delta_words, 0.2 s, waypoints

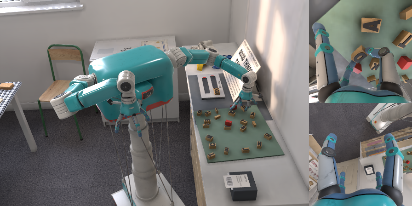R -157 849 1042, 0 100 1, 89 0 46, 126, tips 0 -73 123, 72 0 123, 0 72 123, -72 0 123. L 473 1236 1628, -7 100 -2, 33 1 -94, 35, tips 0 24 123, 91 0 113, 0 -24 123, -92 0 113. Base. Camera 1288, -4 58 81, 100 8 0

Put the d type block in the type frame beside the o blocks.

R right 0 L up 12 away 1 tipaway 0 close 15t500498499i503500497m500503499r498500499 B500500500
